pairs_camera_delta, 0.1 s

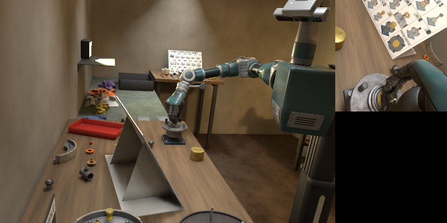R 40 37 1385, -8 95 29, -54 20 -81, 15, tips 15 32 124, 24 61 125, 7 64 125, -10 42 57, -22 41 52. Base. Camera 555, 8 -95 -29

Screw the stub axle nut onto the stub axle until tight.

position x=+1 y=+1 z=+0 rotation rx=-1.8 ry=+20.5 rz=+6.2 grip=-14 thumb thumb_x=+4 thumb_y=+29 thumb_z=-13 index index_x=-3 index_y=-12 index_z=-5 middle middle_x=-1 middle_y=-16 middle_z=-7 ring ring_x=+0 ring_y=+0 ring_z=-1 little little_x=+0 little_y=+0 little_z=-1 | base forward=+0 left=+0 turn_left=+0.0
